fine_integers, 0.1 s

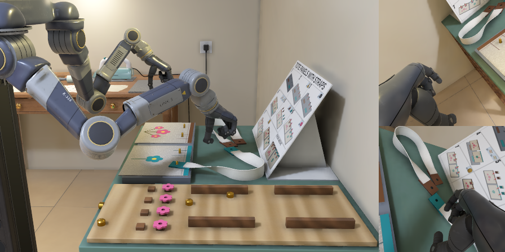R 598 6 51, 0 0 -100, 71 70 0, 28, tips 16 17 107, 16 77 108, 6 44 74, -10 40 66, -22 39 60. L 374 443 128, 0 0 -100, -100 0 0, 46, tips 15 -5 124, 15 -89 125, 6 -44 74, -10 -40 66, -21 -39 59. Base. Camera 571 -1152 473, -5 95 -30, 100 5 -1
59769,574,5056,-12122,-28932,20,2762,1616,1749,10662,1619,7662,10751,618,4361,7437,-985,4008,6623,-2158,3903,5965,37407,44253,12771,-22208,22196,-40,4631,1503,-496,12407,1489,-8894,12537,645,-4360,7400,-965,-4017,6574,-2096,-3878,5925,0,0,0

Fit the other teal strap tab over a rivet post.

61861,2814,4978,-14261,-28010,118,2774,1614,1768,10586,1620,7670,10750,618,4359,7490,-990,4016,6654,-2142,3910,5960,37390,44239,12769,-22205,22194,-42,4624,1504,-468,12406,1481,-8900,12536,646,-4361,7411,-968,-4016,6583,-2070,-3880,5932,1,-15,-1
